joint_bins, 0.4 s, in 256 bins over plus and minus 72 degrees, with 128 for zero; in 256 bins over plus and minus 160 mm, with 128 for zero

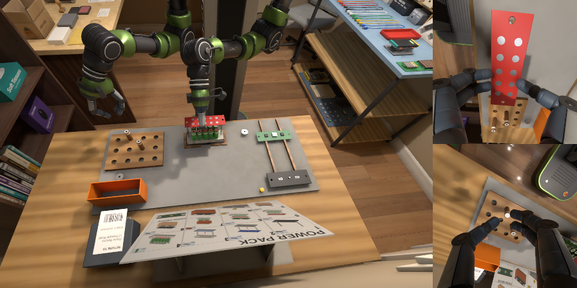R joints 37 -2 120 -13 -80 -162, 394 -487 162, 0 1 -100, -55 84 0, 18, tips 0 -18 146, 12 17 146, -12 17 147. L joints -54 18 89 -32 -82 -128, 438 -179 131, 0 0 -100, 100 0 0, 35, tips 0 26 128, 12 -27 131, -12 -27 131. Torso joints 693. Base. Camera 900 -199 688, -54 9 -84, 12 99 3

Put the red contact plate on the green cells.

128 128 128 128 128 128 37 128 128 128 128 128 128 128 128 128 128 128 127 128 128 129 42 128 128 128 128 128 128 128 128 128 128 128 128 128
